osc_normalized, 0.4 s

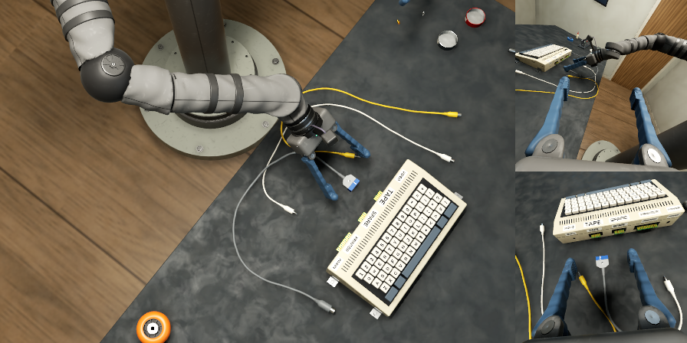R 687 80 50, 65 31 -70, 44 -90 0, 104. L 388 298 219, 50 -84 -20, -81 -53 26, 124. Camera 996 -244 1440, -28 11 -96, 45 89 -3

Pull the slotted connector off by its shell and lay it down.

[-0.194, -0.095, 0.393, 0.035, -0.069, -0.001, -1.00, 0.000, 0.000, 0.000, 0.000, 0.000, 0.000, -1.00]
